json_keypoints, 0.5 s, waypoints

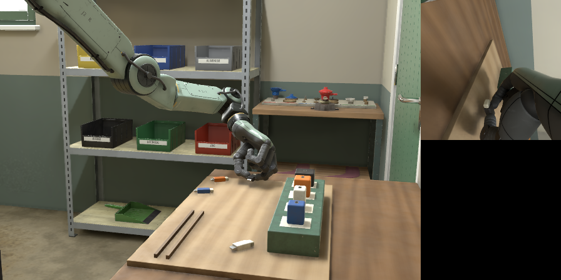R 541 337 829, -16 -61 -78, 96 -27 2, 3, tips 22 40 128, 24 71 130, 8 52 83, -13 49 74. Base. Camera 640 -974 1201, -16 97 -20, 99 16 1
{"arm": {"points": [559.6, 410.3, 922.2, 529.7, 340.3, 828.7, 551.7, 334.1, 829.1], "thumb": [22.5, 39.7, 127.9], "index": [24.2, 71.1, 129.9], "middle": [8.2, 52.0, 83.2], "ring": [-13.2, 48.6, 73.7]}, "base": [0.0, 0.0, 0.000]}

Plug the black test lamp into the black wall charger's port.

{"arm": {"points": [576.7, 356.4, 978.6, 567.1, 314.3, 866.3, 583.1, 303.2, 870.8], "thumb": [23.2, 45.9, 125.6], "index": [25.2, 64.6, 127.1], "middle": [8.2, 52.6, 77.0], "ring": [-13.2, 50.2, 68.7]}, "base": [-0.1, 0.0, 0.000]}
